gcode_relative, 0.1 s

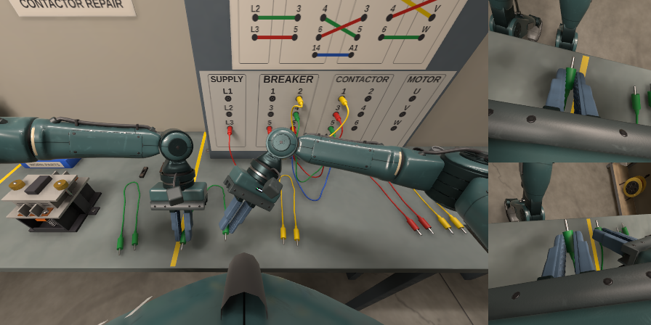R 326 34 96, -50 54 -67, 0 78 63, 12. L 322 139 60, -49 0 -87, -1 100 1, 12. Base. Head 0 44. Camera 112 0 492, 72 0 -69, 0 -100 0

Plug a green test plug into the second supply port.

T1 G91 G1 X-0.9 Y-1.0 Z16.9 A-4.3 B0.4 C-3.2 S0.4
T2 G91 G1 X-1.5 Y11.3 Z23.4 A-0.2 B0.0 C2.8 S0.3
